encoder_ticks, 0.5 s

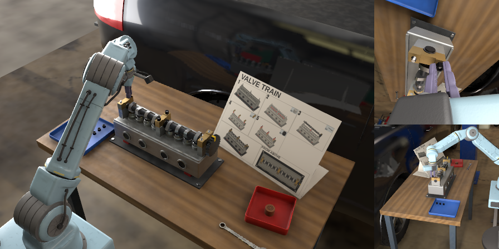R joints 0 44 36 77 -49 79 -104, 619 199 190, 0 -1 -100, 87 50 0, 12. Torso joints 493. Base. Camera -224 -666 1030, 63 44 -64, 57 -82 0
2052,2546,2457,2929,1490,2952,860,12,493,0,0,2048

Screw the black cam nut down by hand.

1970,2518,2316,2927,1606,2918,1501,0,493,0,0,2048
